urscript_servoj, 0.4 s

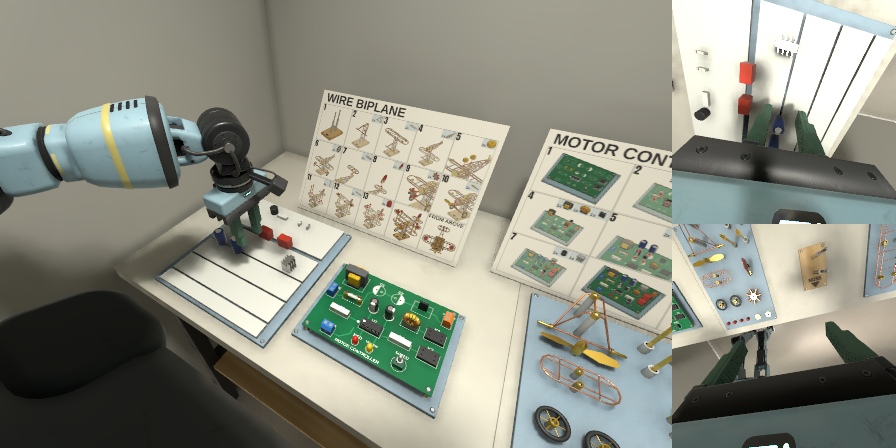R joints 11 128 27 104 128 -90 28, 413 -384 324, 0 0 -100, 0 -100 0, 110. L joints 117 72 -99 104 -90 84 122, 463 426 74, 0 -1 -100, -100 -1 0, 34. Torso joints 432. Base. Head 31 41. Camera 172 44 492, 64 39 -66, 52 -85 0
servoj([0.1900, 2.2304, 0.4799, 1.8155, 2.2366, -1.5757, 0.4842]) # right
rq_move(0) # right
servoj([2.0460, 1.2632, -1.7218, 1.8109, -1.5730, 1.4688, 2.1299]) # left
rq_move(177) # left
set_torso([0.432])
set_base([0.000, 0.000, 0.0000])
set_head([0.5480, 0.7201])

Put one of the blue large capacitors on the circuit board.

servoj([2.0104, 1.3188, -1.7157, 1.7273, -1.5846, 1.4451, 1.9931]) # left
